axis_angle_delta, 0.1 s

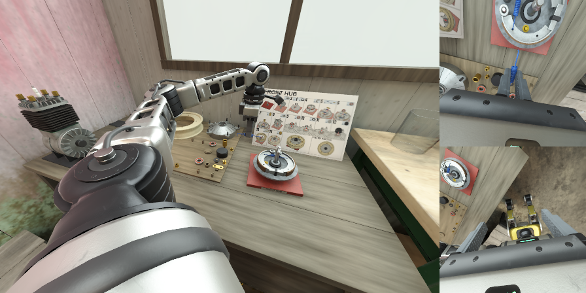R 340 25 488, 0 0 -100, 0 -100 0, 110. L 436 451 169, 0 1 -100, -73 -69 0, 10. Base. Head 60 35. Camera 85 76 450, 42 71 -57, 86 -51 0

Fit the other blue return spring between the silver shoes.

right position: 0.0 0.0 0.0
left position: 2.0 -5.0 0.4; rotation: 0.11 -0.14 0.98 0.7; gripper: 0.0
head: -0.1 0.0
